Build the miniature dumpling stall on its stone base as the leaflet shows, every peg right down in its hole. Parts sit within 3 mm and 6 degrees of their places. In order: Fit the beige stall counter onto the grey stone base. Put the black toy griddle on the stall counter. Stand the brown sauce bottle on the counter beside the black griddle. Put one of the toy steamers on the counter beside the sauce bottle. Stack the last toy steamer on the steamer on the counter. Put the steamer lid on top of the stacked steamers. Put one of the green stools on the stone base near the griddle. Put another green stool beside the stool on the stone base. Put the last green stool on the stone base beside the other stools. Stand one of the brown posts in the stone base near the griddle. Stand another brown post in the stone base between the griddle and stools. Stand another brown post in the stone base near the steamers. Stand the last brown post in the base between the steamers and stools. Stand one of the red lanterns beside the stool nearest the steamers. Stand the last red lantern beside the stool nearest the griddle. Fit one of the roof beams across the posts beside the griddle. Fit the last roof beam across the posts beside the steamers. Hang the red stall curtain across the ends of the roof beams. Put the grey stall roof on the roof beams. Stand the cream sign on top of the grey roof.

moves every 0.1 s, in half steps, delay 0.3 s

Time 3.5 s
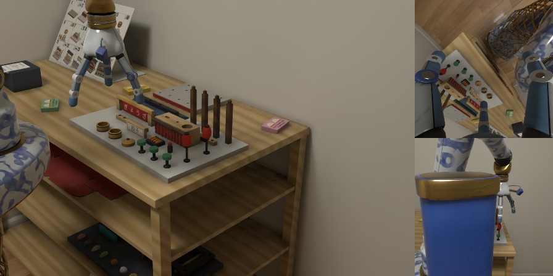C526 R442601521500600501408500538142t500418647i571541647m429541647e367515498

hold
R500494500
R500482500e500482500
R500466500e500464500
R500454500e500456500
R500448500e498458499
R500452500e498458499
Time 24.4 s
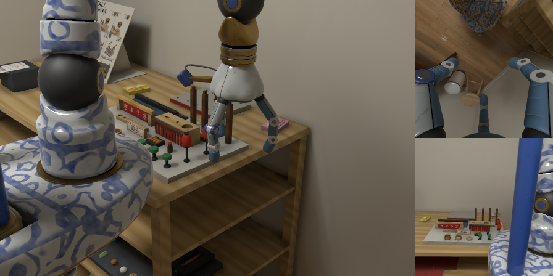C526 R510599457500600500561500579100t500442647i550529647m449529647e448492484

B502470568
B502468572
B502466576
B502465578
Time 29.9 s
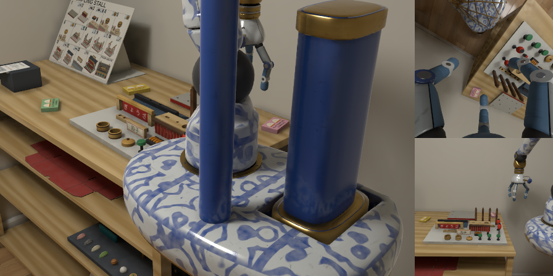C526 R521599543500600500428500569100t500442647i550529647m449529647e487492484

B489466488
B489464488
B490467489
B492474491
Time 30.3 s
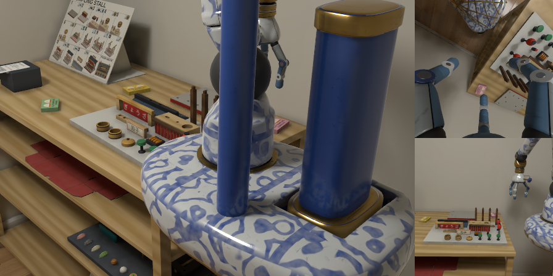C526 R532599549500600500429500571100t500442647i550529647m449529647e495492489

B495484495
B499491498
B504488500
B510476501
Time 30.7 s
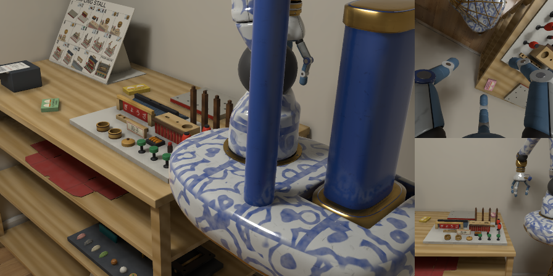C526 R546599555500600500432500573100t500442647i550529647m449529647e509492497

B516463501
B520455501
B521453501
B520455501
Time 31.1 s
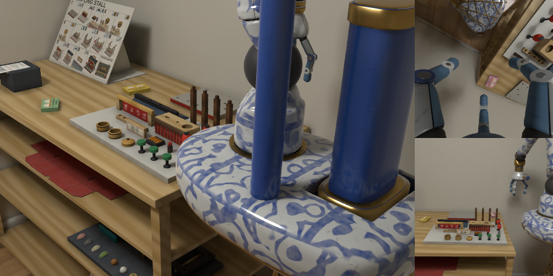C526 R550599562500600500432500573100t500442647i550529647m449529647e512492503

B517462501
B512473501
B505487500
hold
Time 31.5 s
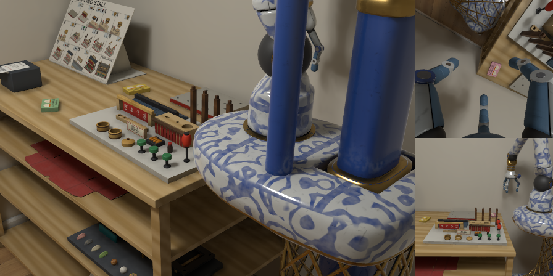C526 R559599585500600500431500573100t500442647i550529647m449529647e522492527

hold
hold
hold
hold
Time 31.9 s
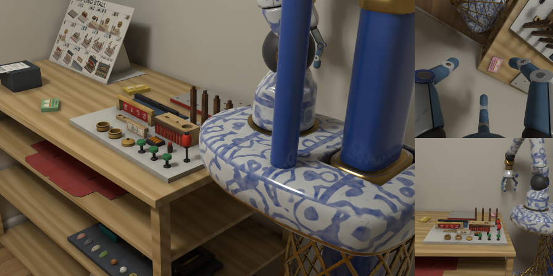C526 R560599587500600500431500573100t500442647i550529647m449529647e524492530

hold
hold
R491490500
R476484499
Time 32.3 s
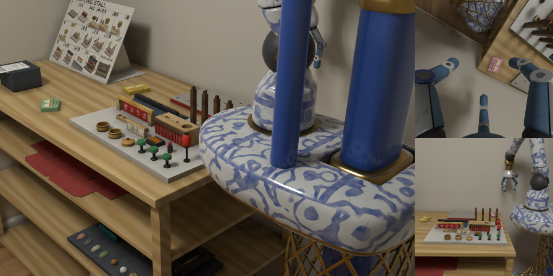C526 R560599587500600500431500573100t500442647i550529647m449529647e524492530

R449492498500506500500
R426504500500514500500
R420510497500524500500
R429514497499532502500
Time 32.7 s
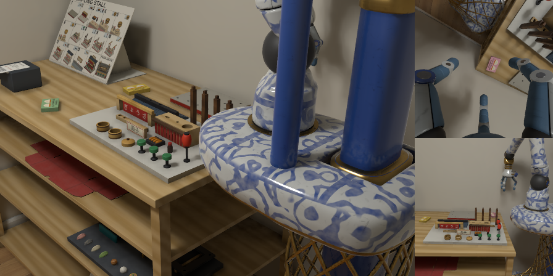C526 R555597587500600500433500574100t500442647i550529647m449529647e517493528

R436516498499534502500
R439516500499536502500
R442516499501536503500
R444516500501536503500
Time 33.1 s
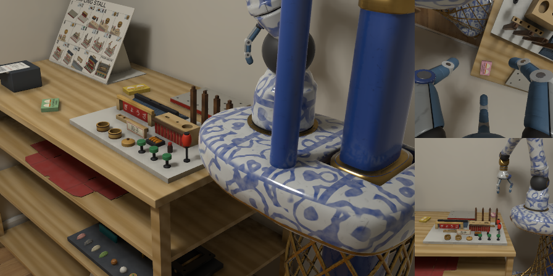C526 R540600587501600500447500585100t500442647i550529647m449529647e507497525

R442516499501536503500
R442516499500536500500
R443516497500536500500e452536484
R442516499501536503500e455536483
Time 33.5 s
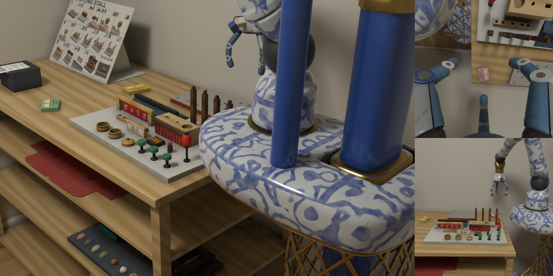C526 R528603587500600500473500596100t500442647i550529647m449529647e496502523

R444516500501536503500
R443516497499536502500
R443516497499536502500
R442516499502536501500
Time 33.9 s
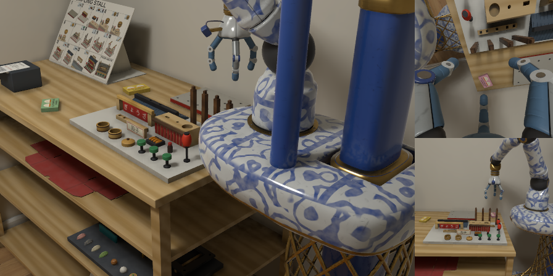C526 R515607586500600500500500600100t500442647i550529647m449529647e485510519

R444516500502536501500
R445520498499534502500
R446524499499534502500
R449528498502536501500e472542488
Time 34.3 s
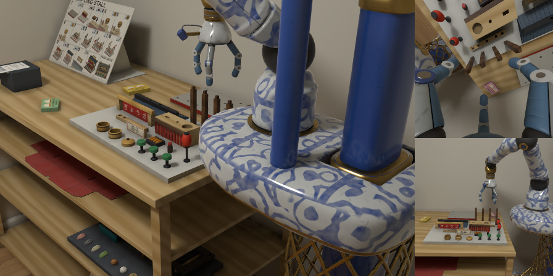C526 R502611586500600501528499596100t500442647i550529647m449529647e477518514

R452532497502536501500e472542488
R455538499499536502500e474540493
R459550501499534502500
R462562500502532501500
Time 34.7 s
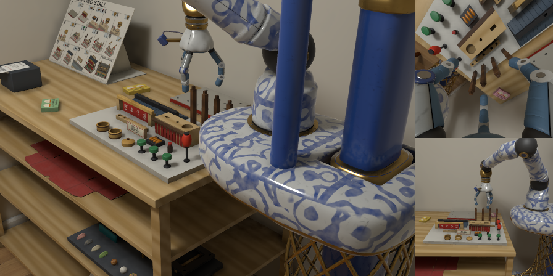C526 R489617585500600501556499583100t500442647i550529647m449529647e470529510

R469572499502524501500
R479578498501514503500e478546511
R491564500
R497540501
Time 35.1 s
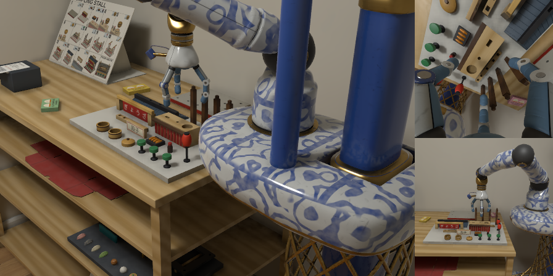C526 R480631585500600500573499568100t500442647i550529647m449529647e464538511

R502518501500500500500
hold
hold
hold
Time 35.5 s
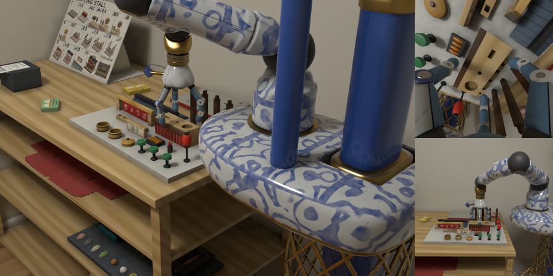C526 R479641585500600500575500566100t500442647i550529647m449529647e462544513

R499504497502498501500
R499510497
R501516498
R500518500
R500516500
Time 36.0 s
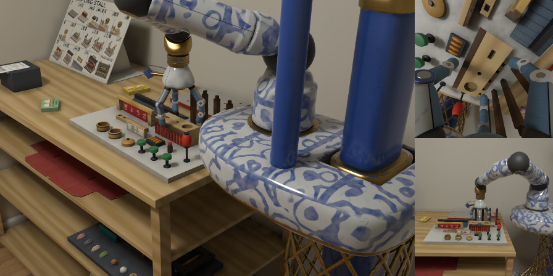C526 R479641585500600501575500566100t500442647i550529647m449529647e462544513

R500512500
hold
hold
hold
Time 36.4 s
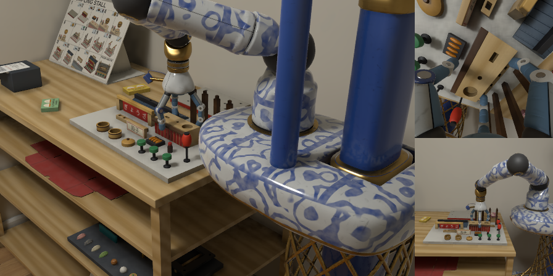C526 R479645585500600501575499566100t500442647i550529647m449529647e461546513

hold
Rt500511500i492496500m509495500
Ri490495500m510494500
Rt500509500
Rt500507499i493495499m506496499
Rt500509499i492493499m508494500
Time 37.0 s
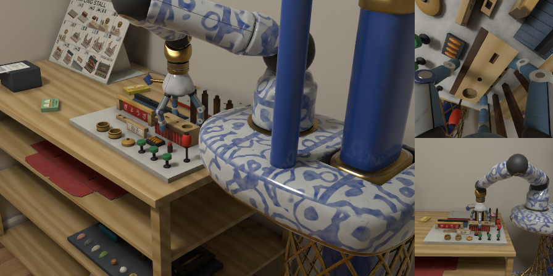C526 R479645585500600501575500566091t500447647i547527647m453527647e461546514

Rt500509499i491491498m509492499
Ri491490498m509490499
Ri493489498m507489499
Ri496489499m504489499
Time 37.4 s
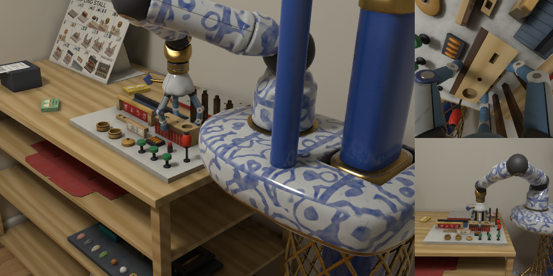C526 R479645585500600501575500566081t500450647i540525647m460525647e461546514

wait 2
R499490497
R499478497
R500462500e507480490
R500446500e511474488
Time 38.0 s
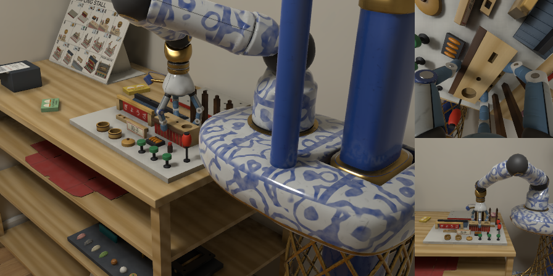C526 R479645585500600501575499566077t500448647i538523646m462523647e461546514

R503424504e516464486
R506404510e522456489
R509396521e522454500
R514400534e520458517
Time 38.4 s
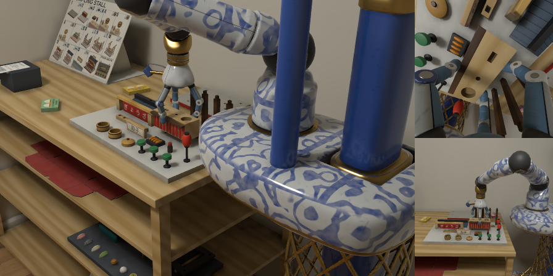C526 R479636585499600501575500567077t500447647i538522646m462522647e464540511

R521414551e515468540
R526430568e513478561
R532456585e511488583
R537480594e510500598
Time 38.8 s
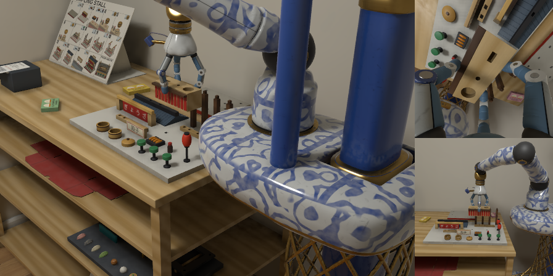C526 R481614591499600501575500567077t500446647i538522646m462522647e468531514

R537504598e510512602
R538520596e512522603
R537532594e515530600
R535538593e521534597
